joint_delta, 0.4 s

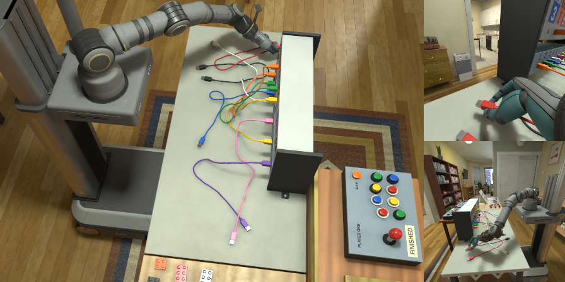R joints -36 84 21 44 89 -55 -13, 600 355 41, 57 36 -74, 53 -85 -1, 4, tips 13 27 104, 13 50 105, 5 37 56. Torso joints 583. Base. Camera 491 -824 1262, -6 51 -86, 99 12 0

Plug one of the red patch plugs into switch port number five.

R507433493610496470569496t500506498i500495498m500500500 B500500500
